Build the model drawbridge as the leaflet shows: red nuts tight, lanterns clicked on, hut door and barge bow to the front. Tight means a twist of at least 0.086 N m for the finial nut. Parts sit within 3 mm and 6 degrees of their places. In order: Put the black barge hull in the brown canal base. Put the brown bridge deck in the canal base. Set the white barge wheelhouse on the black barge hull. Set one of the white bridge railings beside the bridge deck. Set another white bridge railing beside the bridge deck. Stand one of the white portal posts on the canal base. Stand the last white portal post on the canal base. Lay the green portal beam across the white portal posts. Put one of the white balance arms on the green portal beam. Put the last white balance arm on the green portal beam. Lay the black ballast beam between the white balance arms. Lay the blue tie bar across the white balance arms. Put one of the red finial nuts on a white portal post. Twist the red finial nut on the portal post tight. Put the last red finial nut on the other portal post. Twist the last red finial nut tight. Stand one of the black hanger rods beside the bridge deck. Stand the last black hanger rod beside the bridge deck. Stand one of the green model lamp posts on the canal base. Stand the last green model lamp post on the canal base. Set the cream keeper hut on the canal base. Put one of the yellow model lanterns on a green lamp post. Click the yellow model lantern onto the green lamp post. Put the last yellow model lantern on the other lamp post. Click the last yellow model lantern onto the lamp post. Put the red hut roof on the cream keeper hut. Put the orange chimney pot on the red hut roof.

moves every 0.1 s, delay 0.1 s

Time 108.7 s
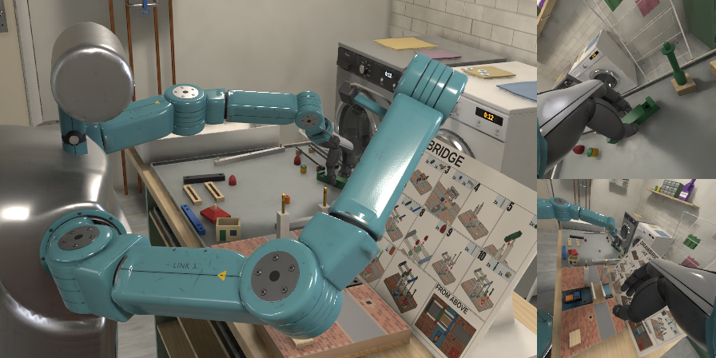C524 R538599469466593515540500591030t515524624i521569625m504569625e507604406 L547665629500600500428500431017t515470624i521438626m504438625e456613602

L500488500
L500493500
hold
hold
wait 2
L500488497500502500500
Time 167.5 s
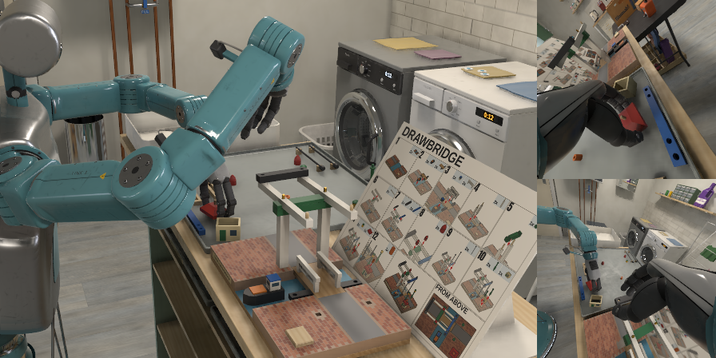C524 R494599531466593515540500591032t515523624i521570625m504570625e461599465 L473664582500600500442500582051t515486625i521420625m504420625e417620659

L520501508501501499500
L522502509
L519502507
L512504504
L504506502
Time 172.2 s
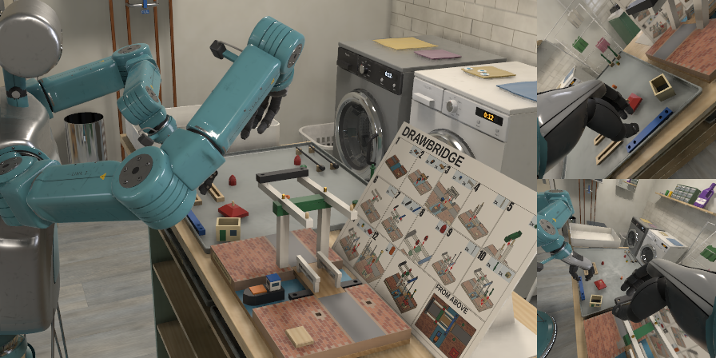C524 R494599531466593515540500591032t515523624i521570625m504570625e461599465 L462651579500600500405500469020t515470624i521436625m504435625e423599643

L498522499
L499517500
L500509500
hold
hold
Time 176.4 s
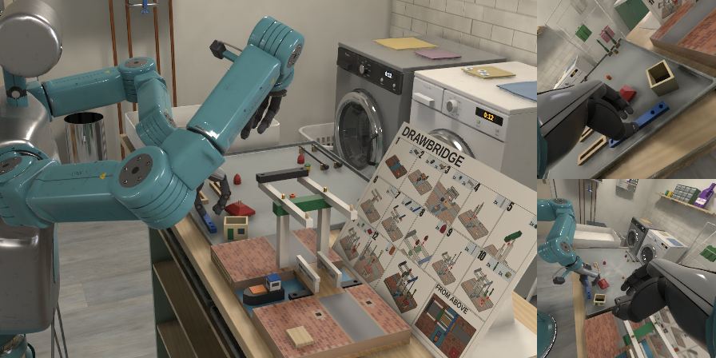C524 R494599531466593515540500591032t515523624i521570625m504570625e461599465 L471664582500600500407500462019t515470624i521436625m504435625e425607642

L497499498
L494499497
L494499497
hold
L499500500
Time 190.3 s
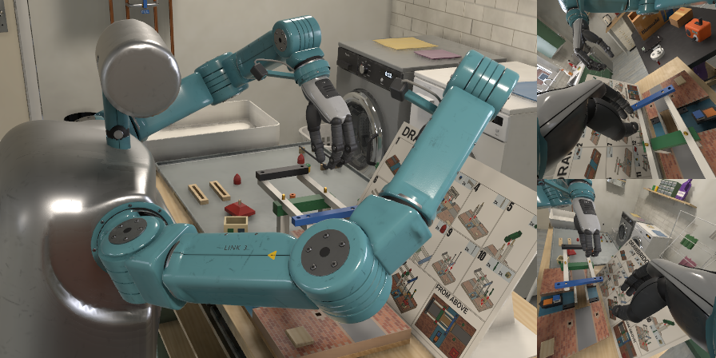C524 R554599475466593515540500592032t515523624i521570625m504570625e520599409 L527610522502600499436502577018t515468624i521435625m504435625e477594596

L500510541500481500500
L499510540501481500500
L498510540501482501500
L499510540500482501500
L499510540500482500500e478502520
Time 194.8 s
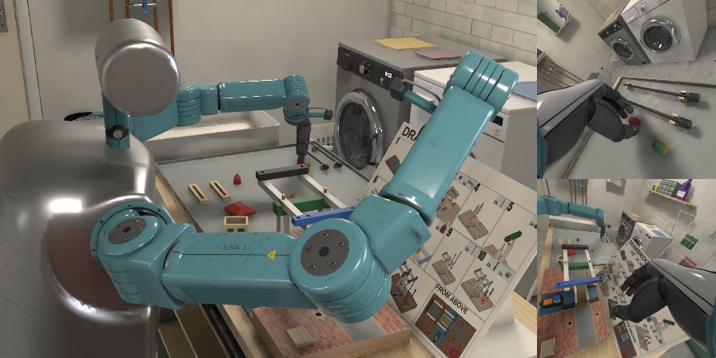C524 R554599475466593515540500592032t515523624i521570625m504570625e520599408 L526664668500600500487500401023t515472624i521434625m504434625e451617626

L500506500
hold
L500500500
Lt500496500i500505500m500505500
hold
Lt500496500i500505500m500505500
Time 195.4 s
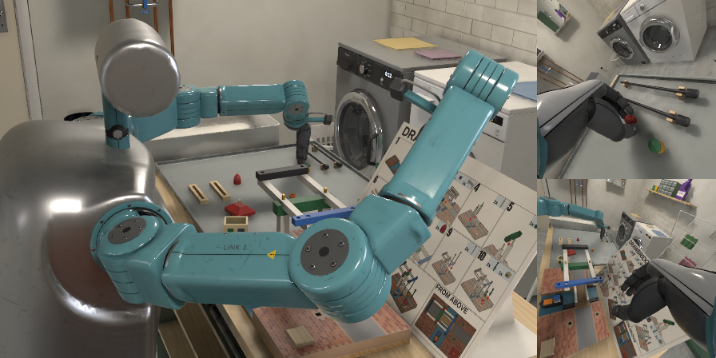C524 R554599475466593515540500592032t515523624i521570625m504570625e520599408 L527666668500600500487500401019t515470624i521437625m504436625e451618626

Lt500497500i500505500m500505500
Lt500501500i500505500m500501500
Li500506500
Lt500494499i500503499m500502499
Lt501487496i499505497m500504498
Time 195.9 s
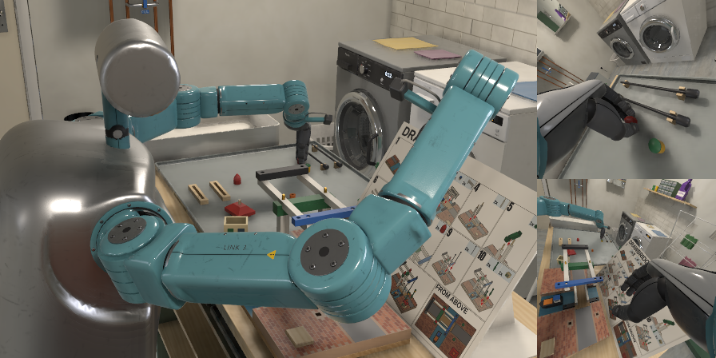C524 R554599475466593515540500592032t515523624i521570625m504570625e520599408 L527666668500600500487500401014t515470624i521443626m504440625e451618626

Lt501489497i499503498m500503499
Lt501492498
L500497500t501492498i500505498m500504499
L500492500t501490497i500506497
L500488500i500506498
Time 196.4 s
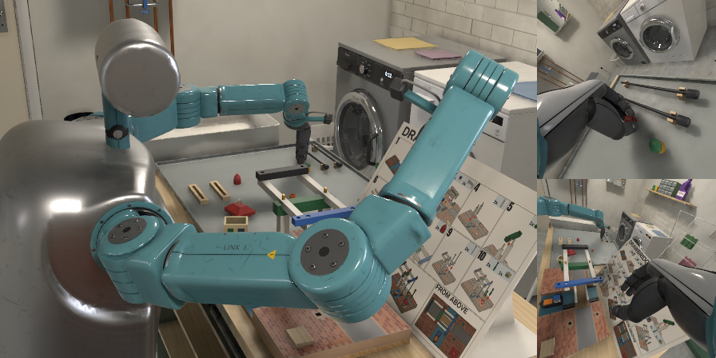C524 R554599475466593515540500592032t515523624i521570625m504570625e520599408 L527665668500600500487500401012t516467624i521442625m504440625e451618626

L500487500m501504498
L500491500
L500496500
L500499500
hold
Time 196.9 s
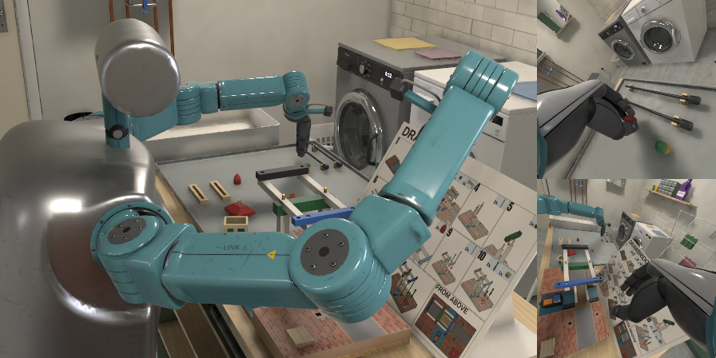C524 R554599475466593515540500592032t515523624i521570625m504570625e520599408 L526661668500600500487500401011t516467624i521442625m504440625e451616626

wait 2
L500490497
L501480492e499488499
L501478479e497487500
L502481465e496490501
L502484458t500490497m500505498
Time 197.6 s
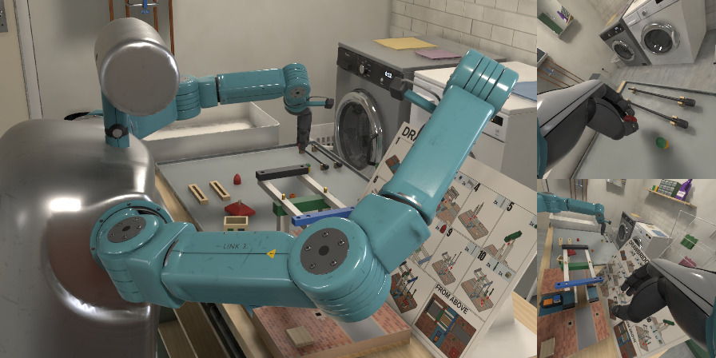C524 R554599475466593515540500592032t515523624i521570625m504570625e520599408 L527654663501600500487500401011t516467624i521442625m504440625e451612626

L502486455t500488497i499507498
L502486453t500487496i499508497m500506497
L502486452t500486496i499509497
L502487453e511490493
L503488455
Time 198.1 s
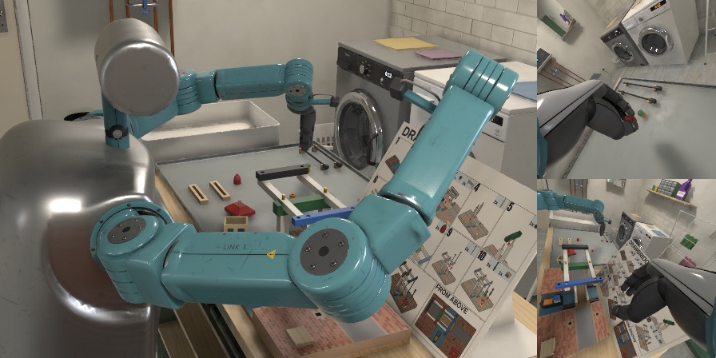C524 R554599475466593515540500592032t515523624i521570625m504570625e520599408 L527646639501600500487500401011t515467624i521442625m504440625e452609625

L502489463e510489492
L501492473e508488493
L500496485t501488496i500507497m500505498e504492496
L500499495t501491497i500505498
hold
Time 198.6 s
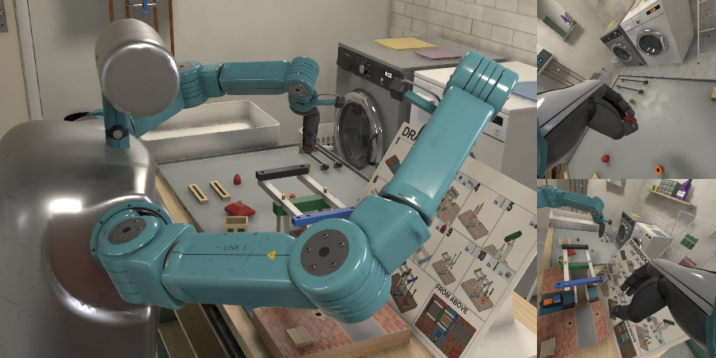C524 R554599475466593515540500592032t515523624i521570625m504570625e520599409 L528641622501600500487500401011t515467624i521442625m504440625e456604621

hold
Lm501504498
B497493500
B492481500
B487467500
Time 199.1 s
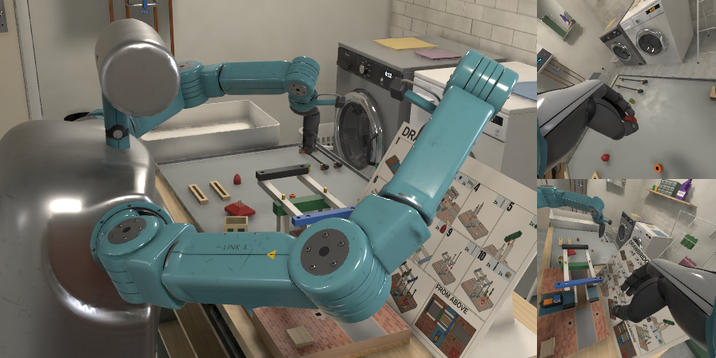C524 R554599474466593515540500592032t515523624i521570625m504570625e520599407 L528642621500600499487500401011t516467624i522442625m504440625e456604620

B483457499
B481450499
B480447500
B480448500
B482452499
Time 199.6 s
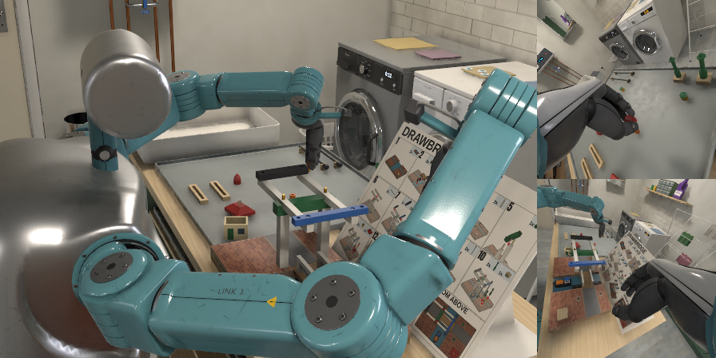C524 R554599448466593515540500591032t515523624i521570625m504570625e520599381 L528641594500600500487500401011t516467624i522442625m504440625e456604594

B485460499
B489472500
B494485500
hold
hold
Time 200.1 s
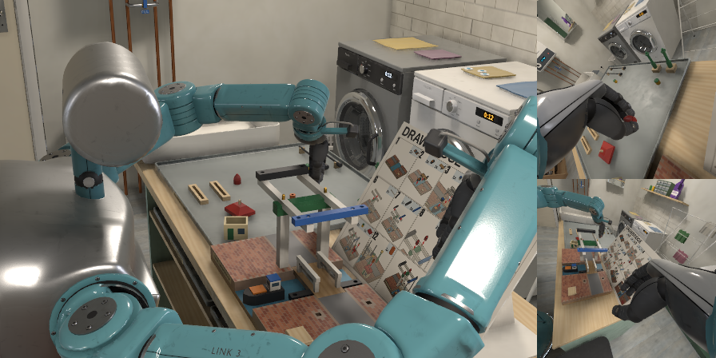C524 R554599426466593516541499591032t515523624i521570625m504570625e520599360 L528641573500600500486500401011t516467624i522442625m504440625e456604573

hold
hold
hold
hold
hold
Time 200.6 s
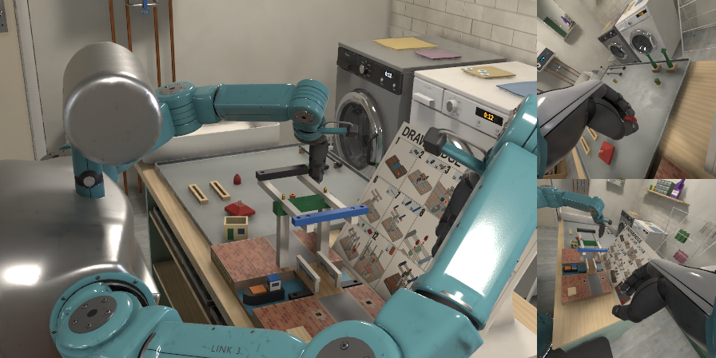C524 R554599427466593516541500591032t515523624i521570625m504570625e520599361 L528641574500600500486500401011t516467624i522442625m504440625e456604574

L500486499e499486497
L500471496e499473493
Re500500501 L501461487t500489497e502464486
L501459477500500501500t500490497e505460480
L502465465500500502500e507460474
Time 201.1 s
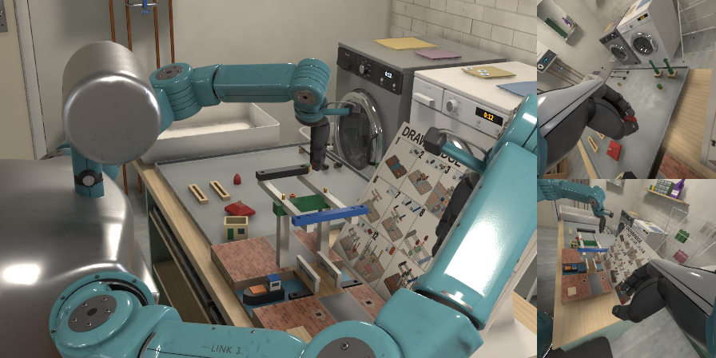C524 R554599427466593515541500591032t515523624i521570625m504570625e520599361 L528629570500600500486500401011t516467624i522442625m504440625e456594570

L502475456500500503500e509464470
L502482452501501503500e510466466
L502485450501501503500e510468462
L502487449500500503500e512475461
L503489450t501489497i499506498m500505498e511480462
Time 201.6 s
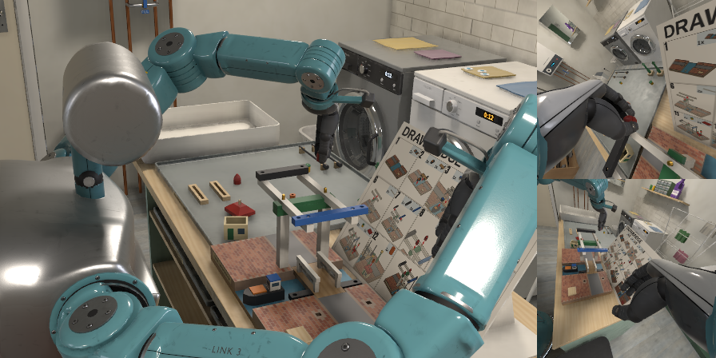C524 R554599427466593515541500591032t515523624i521570625m504570625e520600361 L529617545495600501486500401011t515467624i522442625m504440625e461574553

L503498459500500502500t500490497i499505498e509487469
L501508470500501502500e509496480
L501514484e506502493
L501515495
L500511500
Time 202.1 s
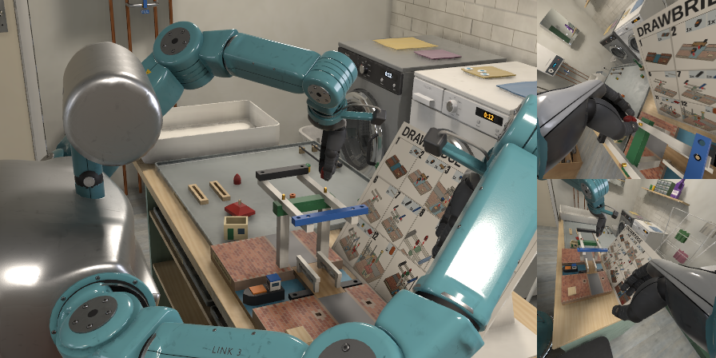C524 R554599427466593515541500591032t515523624i521570625m504570625e520600361 L529619528493600501485500401011t515467624i521442625m504440625e466569539

L499508500
L500504500
hold
hold
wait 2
L500503501500500497500
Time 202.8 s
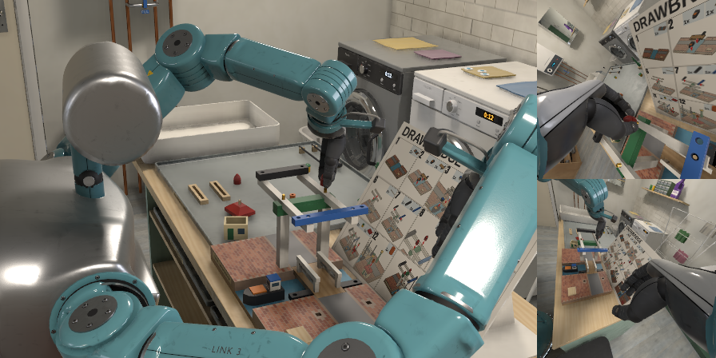C524 R554599427466593515541500591032t515523624i521570625m504570625e520600361 L529622528493600501485500401011t515467624i521442625m504440625e466570540

L499505501500500495500
L499505500500500496500
L500506500
L500505500
L500503500
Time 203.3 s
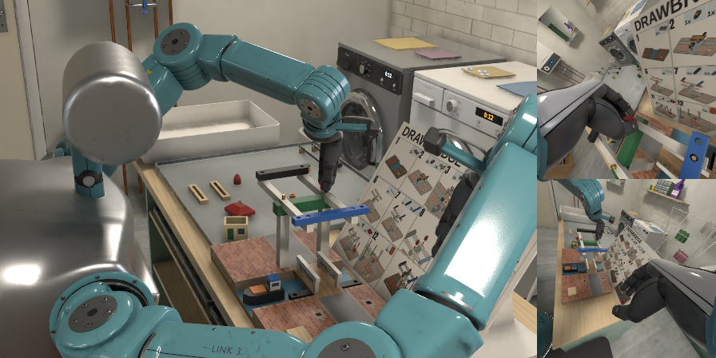C524 R554599427466593516541500591032t515523624i521570625m504570625e520600361 L529624529498600501485501401011t515467624i521442625m504440625e465570542

L500502500
hold
Lt501489496i500506498
Lt501487496i500507498
Lt501486496i499508498m500506498
hold
Li499508497
Lm501506498
L500502500500502500500
L500502500500515500500
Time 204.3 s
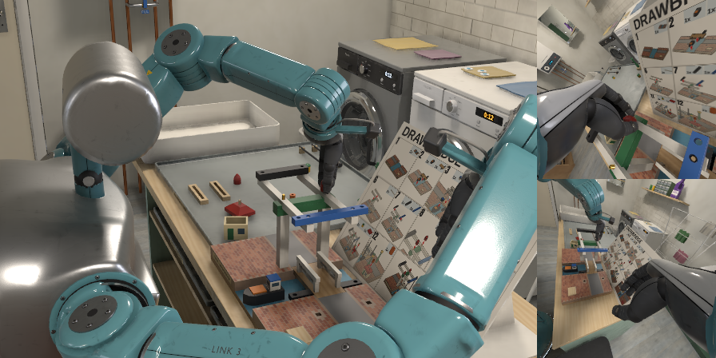C524 R554599427466593516541500591032t515523624i521570625m504570625e520600361 L529625529498600501485501401011t515467624i521443625m504440625e465570543

L500502499500530500500e482498521
L499502499500542500500
L499502499500550501500
L499502499499553501500e470514541
L498502499499553500500
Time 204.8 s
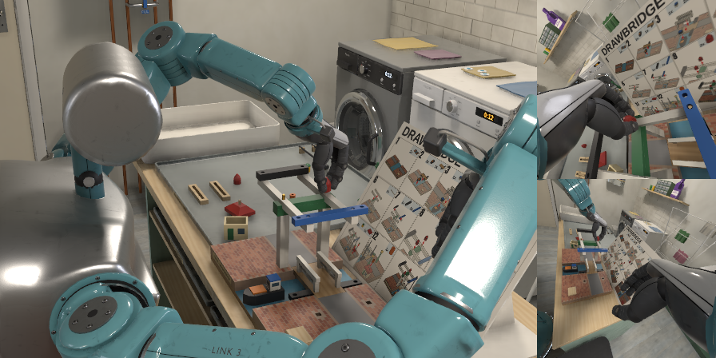C524 R554599427466593516541500591032t515523624i521570625m504570625e520600361 L529625528499600502426501433011t516467624i521442625m504440625e456572555

L498502499499553500500
L498502500500553500500e480529531
L498502501500552500500
L499502501499550500500
L499502502499550500500
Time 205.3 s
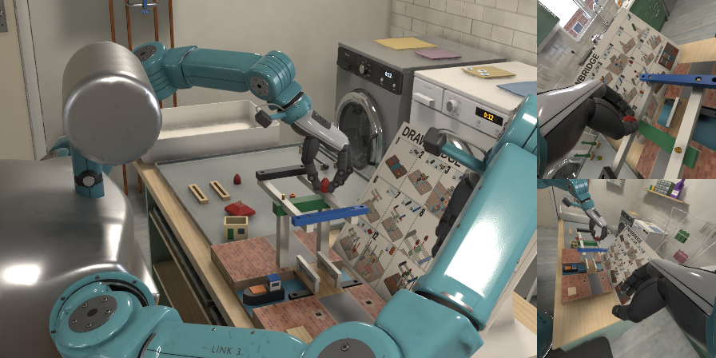C524 R554599427466593516541500591032t515523624i521570625m504570625e520600361 L528625528501600503403500524011t516467624i521442625m504440625e445585573

L499502502499551500500e514523503
L499502502500551500500
L500502501500552500500
L500502501499553500500
L500502501499553501500e543507471
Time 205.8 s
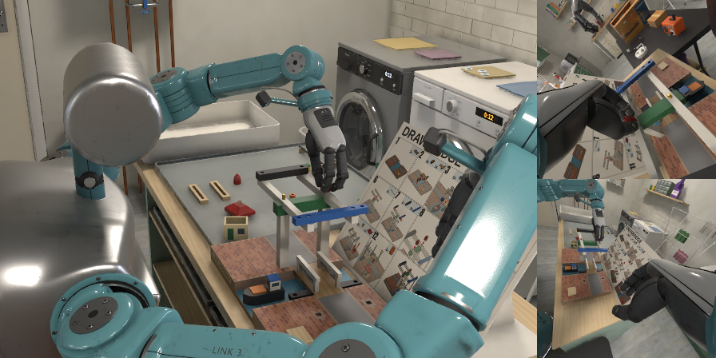C524 R554599427466593515541500591032t515523624i521570625m504570625e520600361 L528625528503600501463500593011t516467624i521442625m504440625e454597573

L500502501500552501500
L500502501500548500500t500488496i500506498m500505498
L501502501500532500500t500495499i500503499m500502499
L501501500501514500500t500501500i500499500m500499500
hold
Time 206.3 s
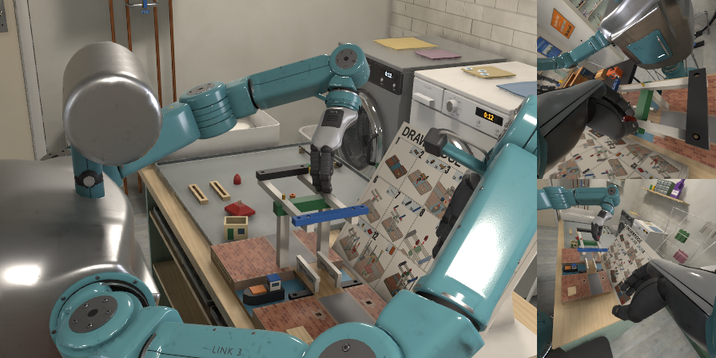C524 R554599426466593515541500591032t515523624i521570625m504570625e520600361 L528625529502600498537501593012t516467624i521442625m504440625e473599556

Lt500502500i500498500m500498500
L500501500t500502500i500498500m500498500
Lt500503500i500496500m500496500
Li500497500m500497500
Li500496500m500497500
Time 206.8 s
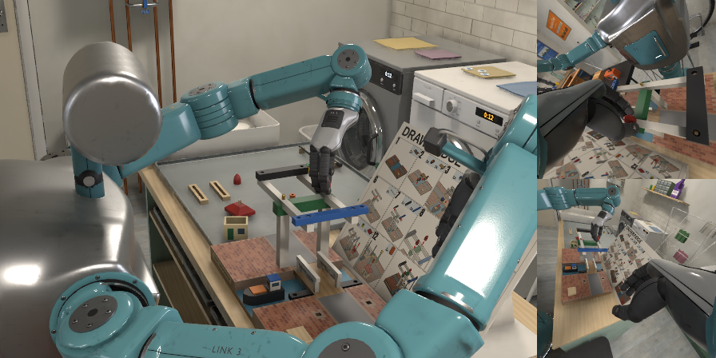C524 R554599427466593515541500591032t515523624i521570625m504570625e520600361 L528625529502600499539500592019t516471624i521438625m504436625e474599555

Lt499500500
Lt499500500
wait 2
L501499500500485502500e489498511
L502498500501469503500
L501499501501458502500
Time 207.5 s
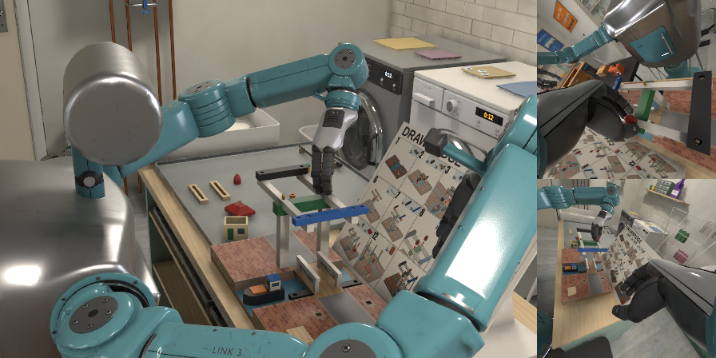C524 R554599426466593516541500591032t515523624i521570625m504570625e520600361 L528625529500600499524500597022t515472624i521435625m504434625e472598557

L500500500500452500500e460497536
L499500500500449499500
L499499499500448499500
L500499499499448499500e464485516
L500500499499448499500
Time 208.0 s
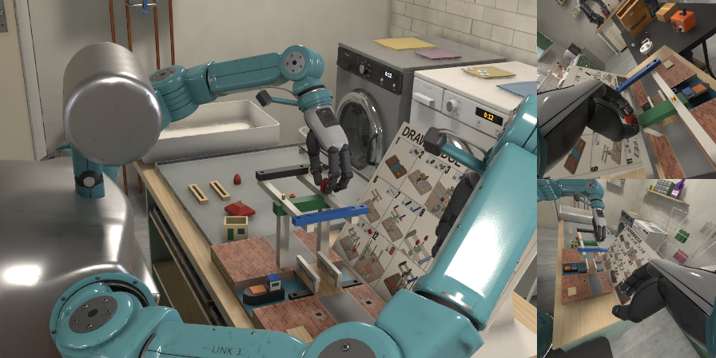C524 R554599427466593516541500591032t515523624i521570625m504570625e520600361 L528625529499600501438499578023t515472624i521435625m504434625e454596573

L499500499499449499500
L500500499500449499500e487471492
L501500499500449500500
L501499499500449500500
L501499500500449499500
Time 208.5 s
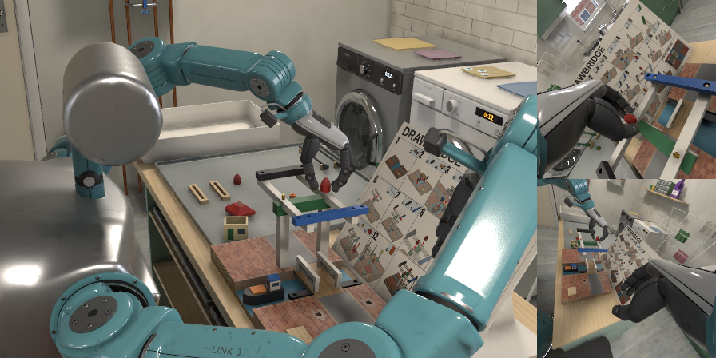C524 R554599427466593515541500591032t515523624i521570625m504570625e520600361 L528625528499600500400499494023t515472624i521435625m504434625e444582571

L501500500500448499500e520472466
L501500499500448500500
L501500499501448500500
L500500500501448501500e530489458
L500500500500449501500
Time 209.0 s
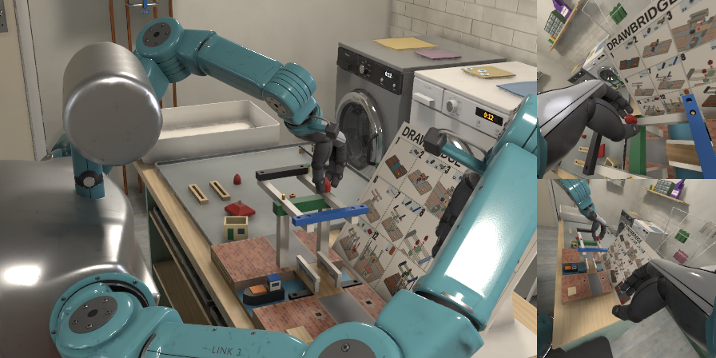C524 R554599427466593515541500591032t515523624i521570625m504570625e520600361 L529625528500600500448500414023t515472624i521435625m504434625e455570554

L501500499500449500500
L501501500500449500500t500498500i500502500m500503500e530508464
L500501500500451500500t500495500i500504500m500505500
L500500499501457500500i500504500
L500501500501474501500t500496500i500504500m500505500
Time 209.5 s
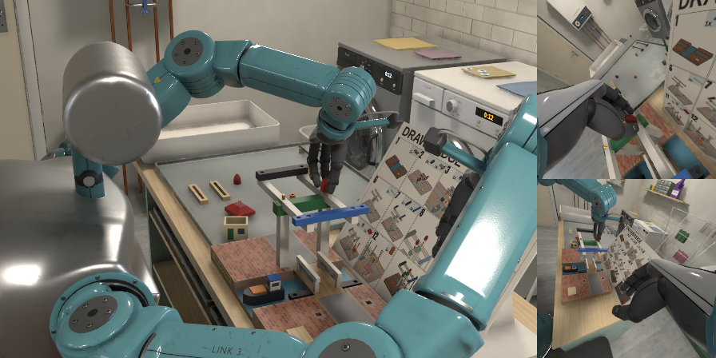C524 R554599426466593515541500591032t515523624i521570625m504570625e520599361 L529624529501600500539499408017t515469624i521437625m504438625e471572534

L500501500500491501500t500496500i500505500m500505500
Lt500498500i500501500m500501500
L500501500500503500500t501492497i499504498m500501498
L501501500500516500500t502486495i499507497m500503498e490491506
L500500500500531500500t502485495i499509497
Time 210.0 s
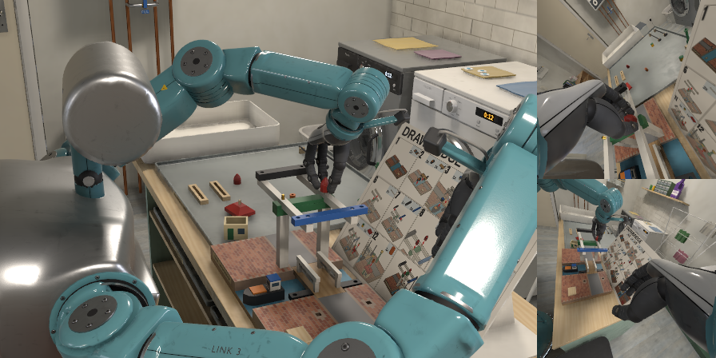C524 R554599427466593515541500591032t515523624i521570625m504570625e520600361 L529625529500600500549500413012t515467624i521439625m504440625e474575531

L499500500500544500500t501492497i500506498m501503499
L499500500499551500500t500491497i500507497e470485531
L499500500499553500500t500489496i499508497m501504498
L499500499499554499500t500487496i499508497
L499500500499554499500e467506543
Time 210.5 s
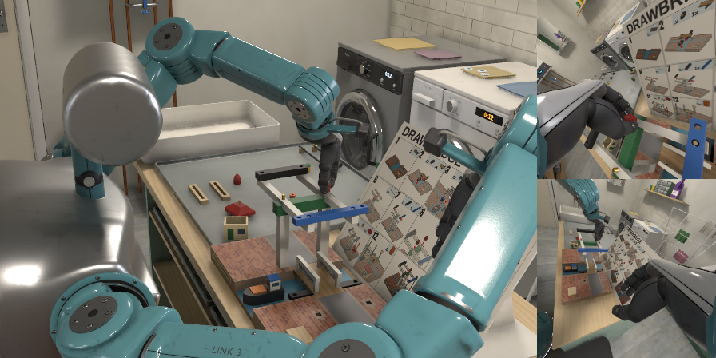C524 R554599426466593516541500591032t515523624i521570625m504570625e520600361 L528625528499600500464500407011t516466624i521440625m504440625e461568544

L499500500500553500500
L499500500500553500500t501487496
L500500501499554500500e476527538
L500500502499553500500
L499500501499551500500
